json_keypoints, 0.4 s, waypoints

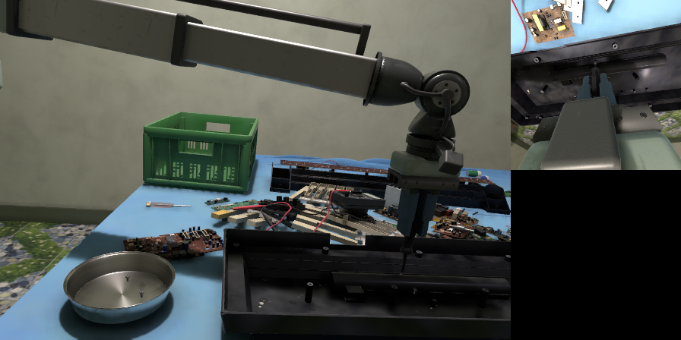R 1063 -294 113, 0 0 -100, 100 3 0, 18. Camera 746 -846 342, 9 96 -26, 99 -7 8
{"arm": {"points": [1063.1, -294.4, 232.6, 1044.3, -294.3, 112.6, 1082.1, -293.3, 112.7]}}

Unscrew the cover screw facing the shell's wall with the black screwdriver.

{"arm": {"points": [1060.3, -293.4, 233.0, 1051.4, -281.7, 113.0, 1070.3, -304.6, 113.0]}}
